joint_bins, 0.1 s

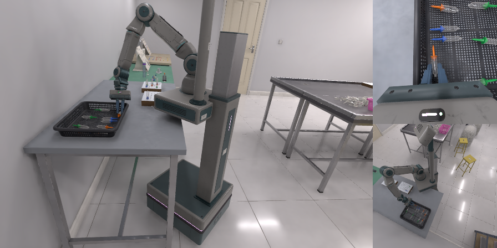R joints -16 49 24 120 34 24 -134, 316 338 19, -37 38 -85, 71 70 0, 13. Torso joints 547. Base. Camera -587 969 465, 52 -74 -43, -80 -60 8

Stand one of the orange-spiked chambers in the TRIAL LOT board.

128 126 128 129 128 129 129 20 128 128 128 128
